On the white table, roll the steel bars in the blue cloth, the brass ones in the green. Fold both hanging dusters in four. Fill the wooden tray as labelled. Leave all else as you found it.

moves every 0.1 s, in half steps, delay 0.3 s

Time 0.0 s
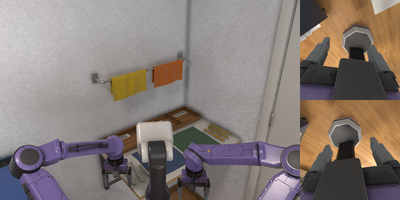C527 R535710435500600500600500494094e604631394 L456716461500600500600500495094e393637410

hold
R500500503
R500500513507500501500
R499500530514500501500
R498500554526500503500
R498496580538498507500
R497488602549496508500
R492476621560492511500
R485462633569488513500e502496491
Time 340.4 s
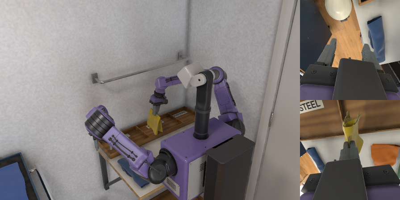C527 R499708602479598500580517557003e584631567 L429717528501600500600500509064e446629453

hold
hold
hold
hold
hold
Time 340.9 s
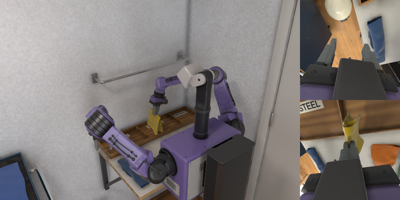C527 R499708602479598500580517557003e584631567 L429717528501600500600499509064e446629453

hold
hold
hold
hold
hold
R500500523
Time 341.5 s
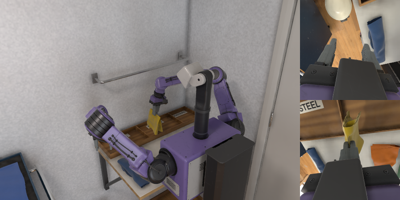C527 R499708602479598500580517557003e584631567 L429717528501600500600499509064e446629453

R501502547
R504504566502500501500
R507506572502502501500
R511506570
R517508566
R523514561500500500500
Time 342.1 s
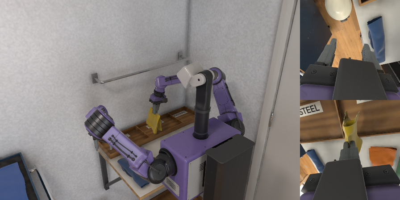C527 R499708609479598500580517557003e582634570 L429717528501600500600499509064e446629453

R530520559496500499500
R536530558493498499500
R541540558488498499500
R546544554488498499500
R553544552490498497500
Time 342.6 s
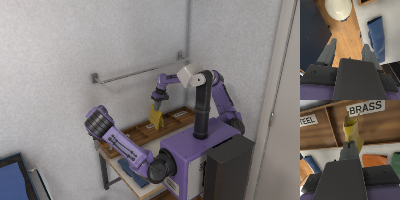C527 R504711624479598499581518556003e582640575 L429717528501600500600499509064e446629453

R560538550490498497500
R566534549491498498500
R570530550490498500500
R575528551492498501500e530542526
R579526555494500498500
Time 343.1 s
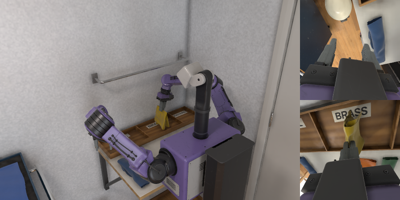C527 R514719634480598491580521556003e584649581 L429717529501600500600499509064e446629453

R582524557
R584524558502500494500
R587524558505500494500
R584524558509500489500
R581528556510500487500
